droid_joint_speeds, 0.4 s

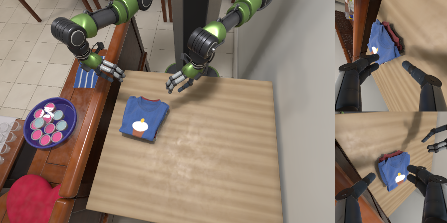R joints 20 -5 115 -5 -109 -104, 410 -270 950, 8 57 -82, 11 81 57, 69, tips 0 -44 145, 12 42 146, -12 42 146. L joints -31 -13 113 2 -95 -22, 396 -17 904, 42 -56 -71, -43 57 -70, 50, tips 0 33 146, 12 -34 147, -12 -34 147. Torso joints 724. Camera 754 80 1559, -35 -15 -92, -20 98 -9

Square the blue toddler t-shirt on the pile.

[0.00, 0.00, 0.00, 0.00, 0.00, 0.00, 0.45, 0.000, 0.000, 0.000, 0.000, 0.000, 0.000, 0.000, 0.000, 0.000, -0.30, -0.08, -0.07, -0.08, 0.30, 0.81, 0.65, 0.000, -0.009, -0.002, 0.000, 0.006, -0.001, 0.000, 0.006, -0.001, 0.000]
